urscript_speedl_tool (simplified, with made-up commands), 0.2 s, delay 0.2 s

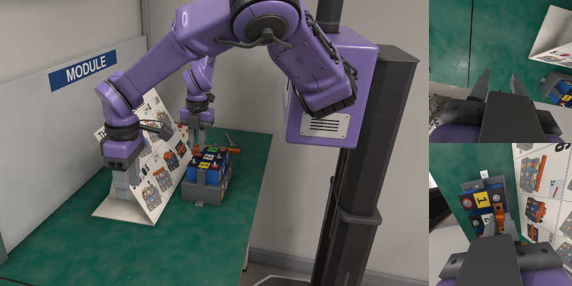R -41 479 963, 0 100 1, -97 0 24, 19. L -177 422 639, 0 100 0, 18 0 98, 46. Base. Camera 1435, 1 44 90, 100 -3 0

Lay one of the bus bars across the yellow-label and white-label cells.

right: speedl(in_tool([0.000, 0.000, 0.000, 0.00, 0.00, 0.00]), a=5)
right: rq_move(217)
left: speedl(in_tool([0.000, 0.000, 0.000, 0.00, 0.00, 0.00]), a=5)
left: rq_move(131)
set_base([0.000, 0.000, 0.00])
